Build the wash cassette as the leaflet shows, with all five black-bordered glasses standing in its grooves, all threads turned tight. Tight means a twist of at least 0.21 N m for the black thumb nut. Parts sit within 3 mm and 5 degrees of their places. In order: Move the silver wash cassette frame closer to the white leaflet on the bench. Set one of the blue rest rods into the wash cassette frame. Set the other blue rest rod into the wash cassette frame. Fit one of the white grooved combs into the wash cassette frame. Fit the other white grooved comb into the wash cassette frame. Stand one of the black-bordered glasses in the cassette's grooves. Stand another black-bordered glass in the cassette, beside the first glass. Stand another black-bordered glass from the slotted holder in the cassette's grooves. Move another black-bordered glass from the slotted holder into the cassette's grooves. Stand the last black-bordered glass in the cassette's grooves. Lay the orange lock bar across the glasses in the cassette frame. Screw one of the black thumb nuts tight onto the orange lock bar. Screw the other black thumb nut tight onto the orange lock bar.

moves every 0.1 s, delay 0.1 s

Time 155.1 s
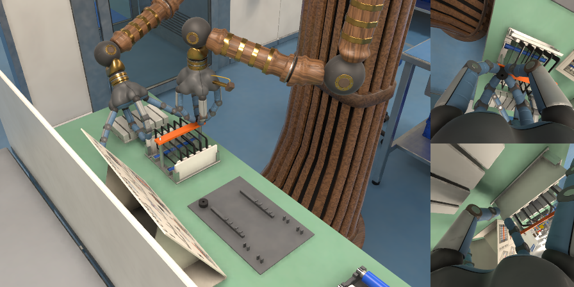C537 R441712540541576449548435442020t500480679i646500657m500520680r354500657e476626652 L485696542500600500519500402021t500520677i521500677m500480677r480500676e585645518

L502498500500526500500t500487492i480503488m503519489r517498490
L502498500500526500500t500488493i481503489m503517490r515498491
Rm496493496 L502498499500526500500t500486492i480503488m503519489r517498490
L502498499500526500500t500484491i477503486m504522487r520498488e495498483
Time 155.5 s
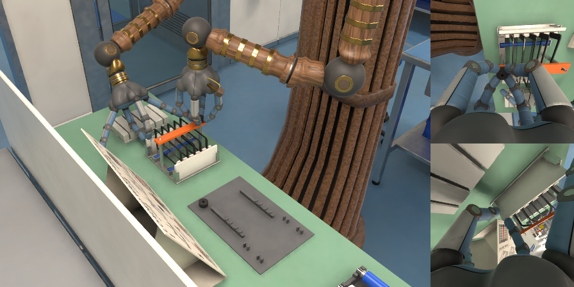C537 R441712540541576449548435442020t500480679i646500657m500520679r354500657e476626652 L485696542500600500479500402021t500521677i521500677m499480677r480501677e584645515

L502498500500527500500t500482489i474503484m504524485r523497486
Rm496492496 L502498500500527501500t500481489i473504483m504526484r525497485
L502498500501526500500m505525484e492495477
L502498500501526500500t500481488r525496485
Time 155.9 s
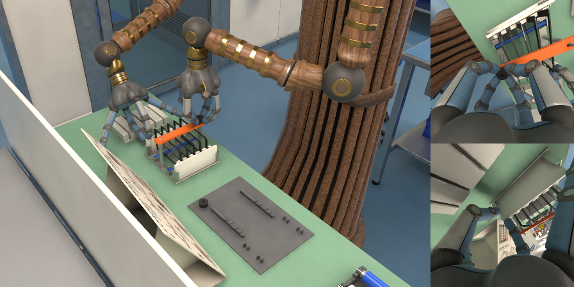C537 R441712540541576449548435442020t500480679i646500657m500520679r354500657e476626652 L485696542500600499443499418021t500521677i520499677m498480677r480502677e581643505

L501498500500521500500
L502498500500514500500i474507483m508525484r525493484
L502498500501510500500
Rm496493497 L502498500501509500500i474510482m510525484r524491484
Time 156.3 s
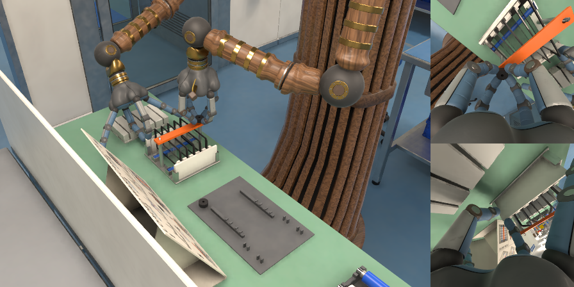C537 R441712540541576449548435442020t500480679i646500657m500520678r354500657e476626652 L485696542500600500421500439021t500521677i520496677m496480677r480504677e578641497

L502498500500509500500e496498494
L502498500500510500500i473511482m511525484r524490485
L502498500500510500500
L502498500500510500500i473512482m512525484r524488485
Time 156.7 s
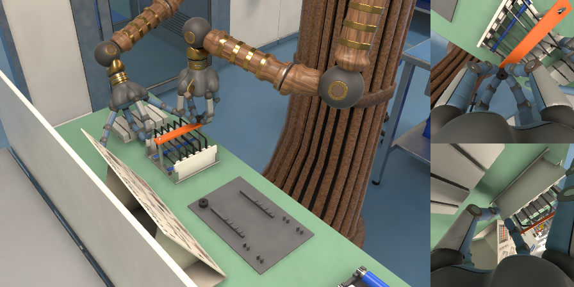C537 R441712540541576449548435442020t500480679i646500657m500520678r354500657e476626652 L485696542500600500414500449020t500521677i520497677m496480677r480504676e576640494

L501498500500510500500
Rm495493498 L501499500500500500500t499481488i472514482r524488485
hold
Lt499481488i472515481m513525484r523488485
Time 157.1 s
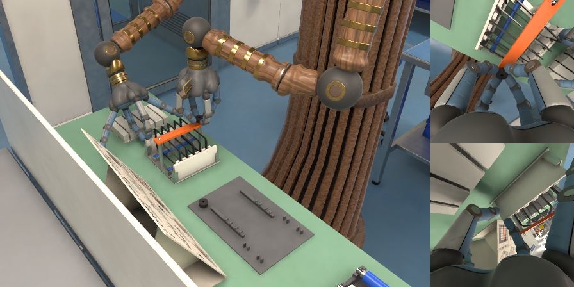C537 R441712540541576449548435442020t500480679i646500657m500519678r354500657e476626652 L485696542500600500410500456020t500520677i521497677m497480677r481503676e575639491

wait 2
Rm495494497 Lt499482489i471512481m510524485r522490486
Lt500491495i486507492m504512494r511496494
L502499500t500501500i499500500m500500501r500500501
Li501500500m500499500r499500500
R502502499 Lt500501500i501501500m501498500r498498500
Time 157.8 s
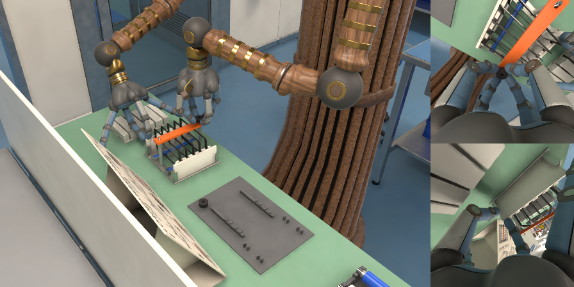C537 R441712540541576449548435442020t500480679i646500657m500519679r354500657e476626652 L485696542500600500411500454022t500522678i522497678m497480677r480504677e575639492

Lt500501499i502501499m501498499r498498499
Lm501498499
Rm496495498 L501500499i502501500m500498500
Rm497495498 Li501500500
R501503499 L501499499500494500500
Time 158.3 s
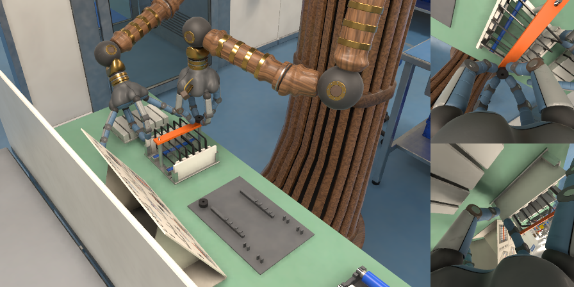C537 R441712540541576449548435441019t500480679i646500657m499519679r354500657e476626652 L485696542500600500411500455028t500525677i525498677m498478677r478502676e575639492

L501498500500484500500
Rm498495498 L502498500500472500500e512509528
L502498499500463500500t500503501i503502501m502497502r496498502
L501499500500463500500i497502501m502502501r501498502
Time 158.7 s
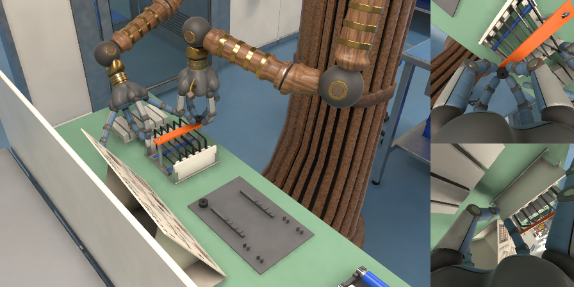C537 R441712540541576449548435442020t500480679i646500657m499520679r354500657e476626652 L485696542500600500424500436029t500525677i525498677m498477677r477502677e578641498

L501499500499469500500i491502501m502508501r508498502e509507532
Rm499495498 L502500500499481500500i489501501m501504501
L502500499500492500500t500501501i495500500m500505500r502500500
Rm500494498 Lt500496499i493500496m500506497r508500495
